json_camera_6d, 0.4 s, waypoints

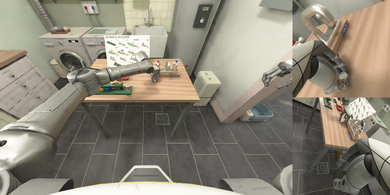R 614 -62 469, 0 67 75, -82 -42 38, 29, tips 15 28 134, 25 73 135, 7 73 135, -11 43 71. L 69 -143 793, 1 67 75, -75 50 -44, 16, tips 16 -33 135, 26 -64 135, 7 -66 135, -11 -44 70. Base. Head 0 48. Camera 513, 0 -67 -75
{"right": {"position": [0.614, -0.062, 0.469], "rotation": [-0.572, 0.614, -0.545, -0.821, -0.424, 0.383], "gripper": 0.029, "thumb": [0.015, 0.028, 0.134], "index": [0.025, 0.073, 0.135], "middle": [0.007, 0.073, 0.135], "ring": [-0.011, 0.043, 0.071]}, "left": {"position": [0.069, -0.143, 0.793], "rotation": [0.666, 0.554, -0.498, -0.746, 0.500, -0.440], "gripper": 0.016, "thumb": [0.016, -0.033, 0.135], "index": [0.026, -0.064, 0.135], "middle": [0.007, -0.066, 0.135], "ring": [-0.011, -0.044, 0.070]}, "base": [0.000, 0.000, 0.000], "head": [-0.001, 0.838]}

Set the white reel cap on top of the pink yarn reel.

{"right": {"position": [0.614, -0.062, 0.469], "rotation": [-0.571, 0.616, -0.542, -0.821, -0.424, 0.383], "gripper": 0.029, "thumb": [0.014, 0.027, 0.134], "index": [0.025, 0.073, 0.135], "middle": [0.007, 0.074, 0.135], "ring": [-0.011, 0.044, 0.071]}, "left": {"position": [0.064, -0.159, 0.775], "rotation": [0.666, 0.555, -0.498, -0.746, 0.500, -0.440], "gripper": 0.001, "thumb": [0.017, -0.046, 0.131], "index": [0.025, -0.059, 0.133], "middle": [0.007, -0.061, 0.133], "ring": [-0.011, -0.044, 0.066]}, "base": [0.000, 0.000, 0.000], "head": [-0.002, 0.838]}
